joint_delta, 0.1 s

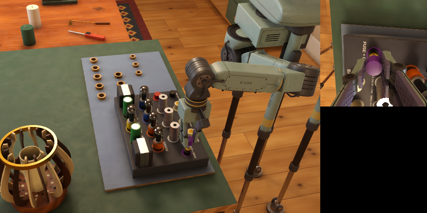R joints -102 109 75 98 69 101 -95, 542 364 129, 0 0 -100, 100 8 0, 23. Torso joints 549. Base. Camera 881 1125 952, -22 -73 -65, -97 24 6

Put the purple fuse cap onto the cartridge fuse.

R497494506507506493499477 B500500500
